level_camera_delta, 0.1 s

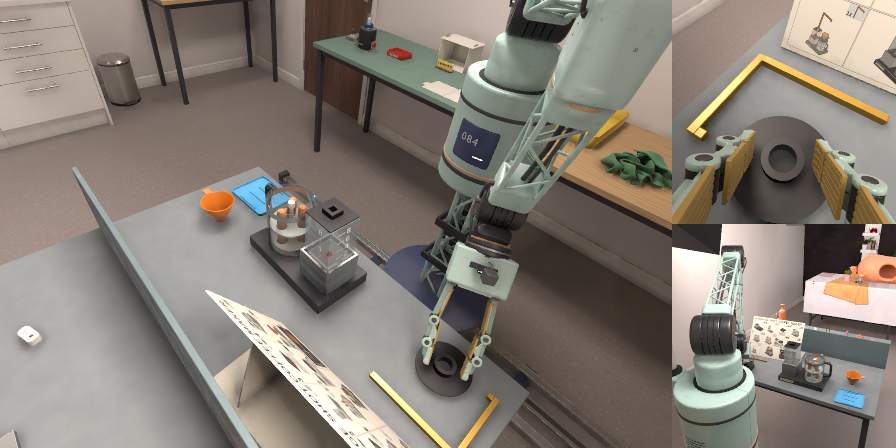R 291 725 388, -24 79 -57, -92 0 39, 68. Camera 767, 5 68 74, 100 -7 0

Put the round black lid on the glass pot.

R500500500500500500475
